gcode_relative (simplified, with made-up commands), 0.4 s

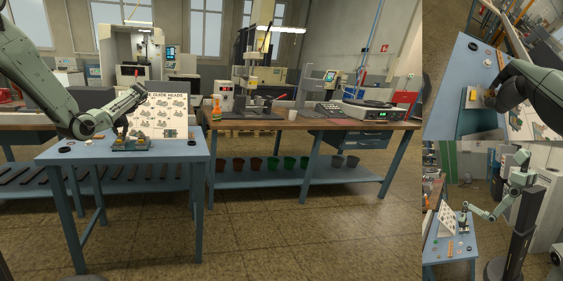R 429 368 941, 0 1 -100, -59 81 1, 9, tips 20 35 148, 22 75 150, 8 53 79, -13 50 71. Base. Camera 221 -726 1320, 56 75 -37, 81 -58 5

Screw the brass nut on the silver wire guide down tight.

G91 G1 X0.4 Y-0.6 Z-0.7 A-0.4 B-0.2 C-32.8 S0.0
M100 (middle) 0.0 1.5 -2.5
M100 (ring) 0.0 0.9 -2.4
